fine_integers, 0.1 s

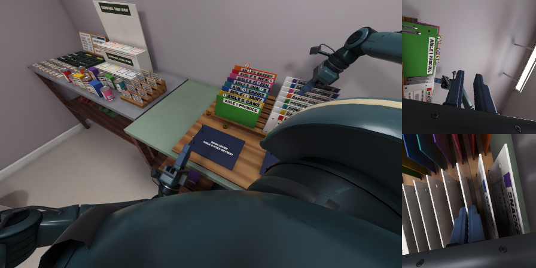R 269 -696 191, 32 15 -94, 41 -91 0, 2. L 339 -167 131, 37 -78 50, -22 45 86, 17. Base. Head -35 49. Camera 93 -45 515, 54 -38 -75, -58 -81 0
26880,-69557,19100,-29510,-6354,-5293,213,33882,-16667,13079,10278,2248,4041,1705,0,0,0,-6188,8516

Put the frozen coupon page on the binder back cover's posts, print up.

26880,-69549,19801,-29511,-6355,-5289,0,33859,-16661,13101,10259,2239,4046,1705,1,6,0,-6181,8514
